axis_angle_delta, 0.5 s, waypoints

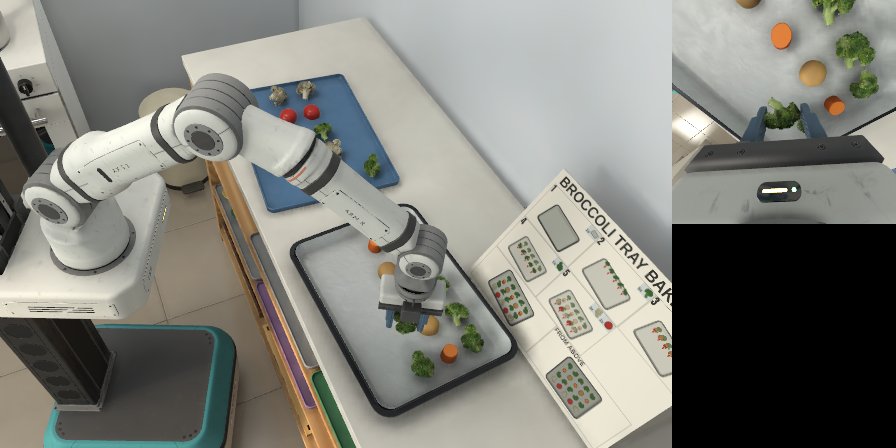R 678 -165 76, 1 0 -100, 99 -12 1, 47. Base. Camera 514 -705 1030, 3 63 -78, 100 0 4

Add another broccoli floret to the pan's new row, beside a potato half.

position: 0.0 0.1 -4.4; gripper: 4.3
base: 0.0 0.0 0.0
